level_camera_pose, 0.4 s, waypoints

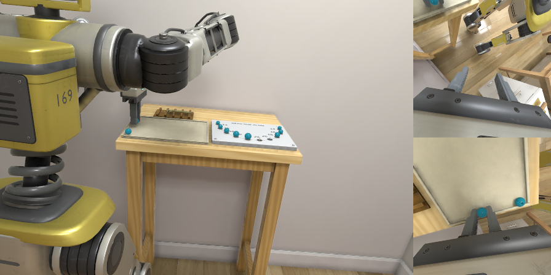R -212 337 933, 0 100 0, -9 0 -100, 21. L -410 253 952, 5 88 -47, -68 -32 -66, 60. Base. Camera 358, 3 38 93, 100 -9 0
R447584483500600500491500400021 L398563488505588453432468434060 B500500500

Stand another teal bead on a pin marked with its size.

R454576482500600500491500400018
